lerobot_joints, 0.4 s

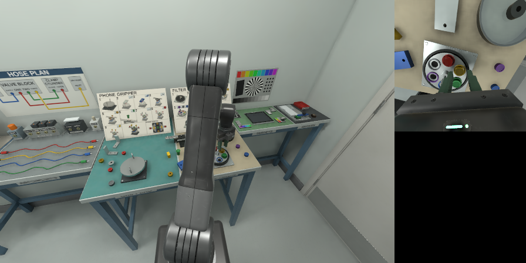R joints 16 40 86 0 54 -43, 522 -200 61, 0 0 -100, 46 -89 0, 33. Torso joints 446. Base. Camera -81 -8 648, 79 -6 -62, -8 -100 0
{"j1.pos": 16.0, "j2.pos": 39.5, "j3.pos": 86.4, "j4.pos": 0.1, "j5.pos": 54.0, "j6.pos": -43.2, "grip.pos": 30, "t1.pos": 445.9, "forward.pos": 0.0, "left.pos": 0.0, "turn_left.pos": 0.0}

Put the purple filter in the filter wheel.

{"j1.pos": 21.6, "j2.pos": 41.6, "j3.pos": 74.8, "j4.pos": 0.1, "j5.pos": 63.7, "j6.pos": -38.6, "grip.pos": 30, "t1.pos": 445.7, "forward.pos": 0.0, "left.pos": 0.0, "turn_left.pos": 0.0}
